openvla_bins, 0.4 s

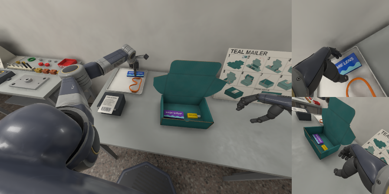R 420 70 428, -27 65 71, -42 -74 52, 46, tips 15 16 124, 21 77 125, 4 77 125, -12 77 122, -28 80 109. L -77 -203 812, 0 65 76, -6 75 -65, 71, tips 14 -4 125, 23 -90 125, 7 -90 126, -10 -40 66, -21 -39 60. Base. Head 27 49. Camera 523, 0 -65 -76

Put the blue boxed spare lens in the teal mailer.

128 128 128 128 128 128 123 128 128 128 128 128 128 128 128 128 128 128 128 128 128 128 128 136 137 128 128 128 190 128 128 128 128 128 128 128 128 128 128 128 128 128 128 128 128 128 128 128 128
